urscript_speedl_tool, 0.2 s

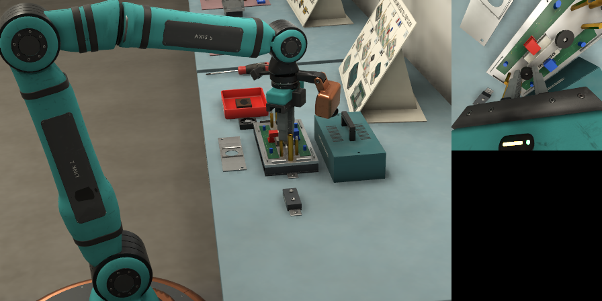R 104 714 1562, 0 100 0, 48 0 88, 23. Base. Camera 782, -2 43 90, 100 5 0

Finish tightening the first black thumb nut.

speedl(in_tool([0.000, 0.000, 0.000, 0.00, 0.01, 1.34]), a=5)
rq_move(254)
set_base([0.000, 0.000, 0.00])
